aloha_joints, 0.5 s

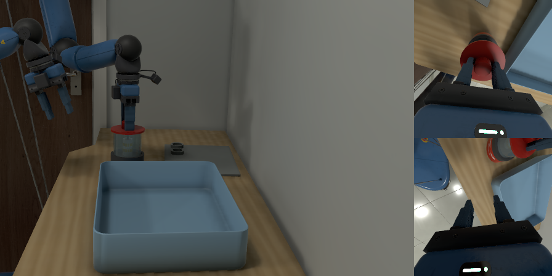R joints -20 -21 135 0 -94 93, 349 -117 223, 32 12 -94, 90 27 34, 46. L joints -24 13 92 0 -106 -119, 477 40 170, 0 1 -100, 61 -79 0, 43. Torso joints 825. Base. Camera 1175 -1358 561, -30 92 -26, 95 32 5
[-0.420, 0.230, 1.612, -0.005, -1.844, -2.069, 0.46, -0.350, -0.368, 2.359, 0.002, -1.641, 1.626, 0.49, 0.825, 0.000, 0.000, 0.000]

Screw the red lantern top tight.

[-0.417, 0.231, 1.610, -0.001, -1.846, -0.980, 0.46, -0.350, -0.368, 2.359, 0.003, -1.641, 1.625, 0.49, 0.825, 0.000, 0.000, 0.000]
